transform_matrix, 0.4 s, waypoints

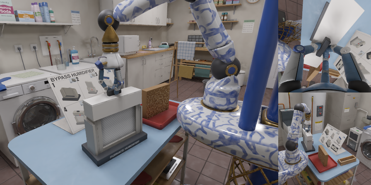R 393 331 1076, -1 1 -100, 98 -20 -1, 8, tips 0 -19 145, 6 7 142, -5 7 141. Base. Camera -58 785 1294, 55 -76 -34, -81 -58 -1
matrix: 0.202 0.979 -0.011 0.393 0.979 -0.202 0.005 0.331 0.003 -0.012 -1.000 1.076; gripper: 0.008; thumb: 0.000 -0.019 0.145; index: 0.006 0.007 0.142; middle: -0.005 0.007 0.141
base: 0.000 0.000 0.000

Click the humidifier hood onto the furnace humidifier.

matrix: 0.202 0.979 -0.011 0.394 0.979 -0.202 0.006 0.331 0.003 -0.012 -1.000 1.067; gripper: 0.019; thumb: 0.000 0.014 0.123; index: -0.007 -0.018 0.125; middle: 0.007 -0.018 0.124
